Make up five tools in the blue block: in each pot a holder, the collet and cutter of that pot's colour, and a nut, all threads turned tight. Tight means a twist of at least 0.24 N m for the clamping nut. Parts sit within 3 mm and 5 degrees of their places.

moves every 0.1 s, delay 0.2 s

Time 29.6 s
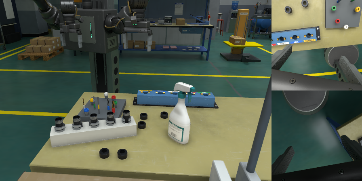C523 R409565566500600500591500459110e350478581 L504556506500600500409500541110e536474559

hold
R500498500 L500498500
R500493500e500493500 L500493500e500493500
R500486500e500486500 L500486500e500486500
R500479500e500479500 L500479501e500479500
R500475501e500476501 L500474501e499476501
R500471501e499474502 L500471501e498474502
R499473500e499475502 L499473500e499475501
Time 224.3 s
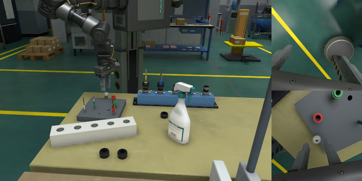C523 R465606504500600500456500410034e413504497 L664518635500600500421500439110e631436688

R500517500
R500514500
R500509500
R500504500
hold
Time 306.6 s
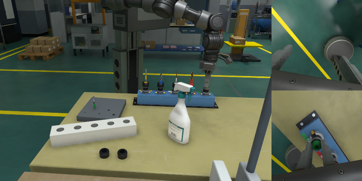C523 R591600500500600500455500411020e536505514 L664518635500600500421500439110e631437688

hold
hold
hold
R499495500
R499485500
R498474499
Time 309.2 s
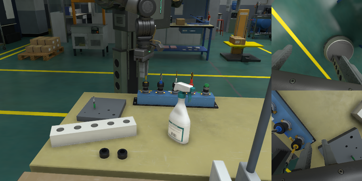C523 R506583485500600500455500411024e449488484 L664518635500600500421500439110e632437688

R444512490
R445511491
R444511490
R446511490
R449511491
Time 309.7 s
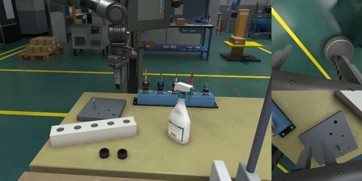C523 R479589480500600500455500411024e423494492 L664518635500600500421500439110e632437688

R456512493
R466513494
R477513496
R488512497
R496508499
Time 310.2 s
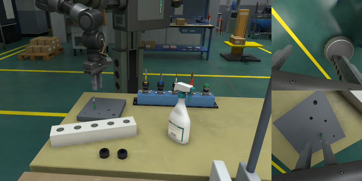C523 R457595476500600500455500411024e408499501 L664518635500600500421500439110e631437688

hold
R500500500
R500500500
hold
R500501500
R500504499
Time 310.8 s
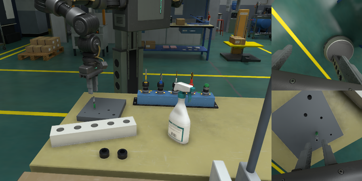C523 R454598475500600500455500411024e408500501 L664518635500600500421500439110e631437688

R501510499
R501521500e504510497 Le500500500
R500529500e507512495
R499532500
R500528499
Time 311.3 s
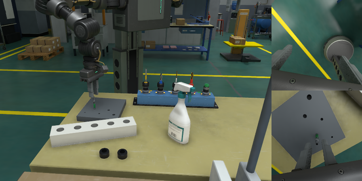C523 R455605475500600500455500411024e410503499 L664519635500600500421500439110e631437688

R500520500
R500512500
R501505500
R500502500
hold
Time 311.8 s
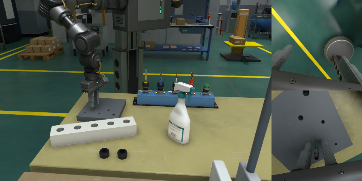C523 R455615475500600500455500411024e413506497 L664518635500600500421500439110e631437688

R500500500500500500476
hold
hold
hold
hold
hold
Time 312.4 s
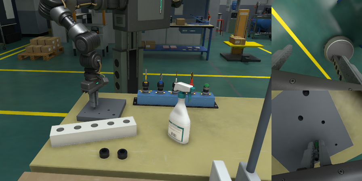C523 R455615475500600500455500411008e413506497 L664518635500600500421500439110e631437688

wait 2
R500490500
R500480500
R500468500
R501462501
R512459503
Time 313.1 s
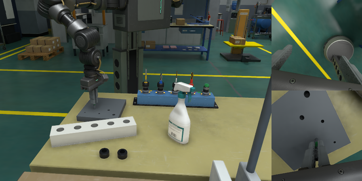C523 R455608475500600500455500411007e411504499 L664518635500600500421500439110e631437688

R525461505500500500500
R540469507
R549477508e534488479
R554482510e541487476
R554483510e545487477 Le499498499
